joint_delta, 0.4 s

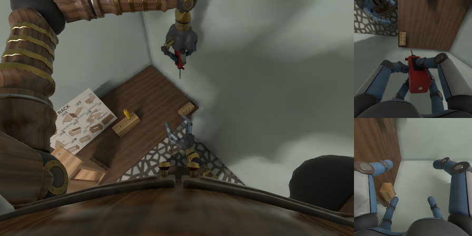R joints -35 -25 -4 86 23 32 23, 474 10 169, 90 44 0, 32 -64 70, 144, tips 0 -82 179, 81 0 179, 0 82 179, -82 1 179. L joints 23 91 -93 99 84 -87 -8, 683 -6 528, 10 4 -99, -10 99 3, 29, tips 0 24 175, 12 -15 170, -26 -25 174, -35 15 179. Torso joints 613. Base. Camera 100 -3 1075, 42 1 -91, 2 -100 0

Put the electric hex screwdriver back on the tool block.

R500501502498500500502499t500500500i500500500m500500500r500500500 L497499500495499501497485t502471480i472508477m517541472r553492464 B499501500
